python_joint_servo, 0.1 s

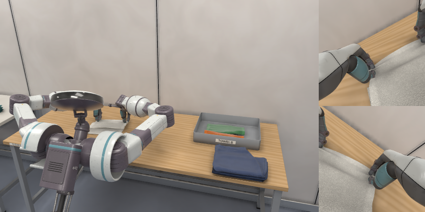R joints 129 18 -95 82 57 -65 68, 917 98 821, 3 5 -100, 99 11 4, 6, tips 22 48 150, 30 71 152, 6 77 153. L joints -37 125 66 96 64 -50 62, 890 323 821, 6 -6 -100, -99 -12 -6, 5, tips 23 -48 150, 30 -72 152, 6 -75 153. Torso joints 253. Base. Camera -904 -743 1799, 88 27 -40, 28 -96 -2
right.servo_j([2.252, 0.317, -1.661, 1.433, 1.001, -1.127, 1.186])
right.gripper.move(0.006)
right.move_thumb(0.022, 0.048, 0.150)
right.move_index(0.030, 0.071, 0.152)
right.move_middle(0.006, 0.077, 0.153)
left.servo_j([-0.653, 2.182, 1.149, 1.678, 1.116, -0.875, 1.087])
left.gripper.move(0.005)
left.move_thumb(0.023, -0.048, 0.150)
left.move_index(0.030, -0.072, 0.152)
left.move_middle(0.006, -0.075, 0.153)
torso.move(0.253)
base.move(0.000, 0.000, 0.000)

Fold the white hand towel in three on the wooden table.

right.servo_j([2.249, 0.318, -1.661, 1.436, 1.001, -1.127, 1.189])
right.gripper.move(0.000)
right.move_thumb(0.022, 0.051, 0.150)
right.move_index(0.030, 0.069, 0.152)
right.move_middle(0.006, 0.074, 0.153)
left.servo_j([-0.656, 2.182, 1.147, 1.680, 1.113, -0.872, 1.090])
left.gripper.move(0.000)
left.move_thumb(0.022, -0.051, 0.150)
left.move_index(0.030, -0.069, 0.152)
left.move_middle(0.006, -0.073, 0.153)
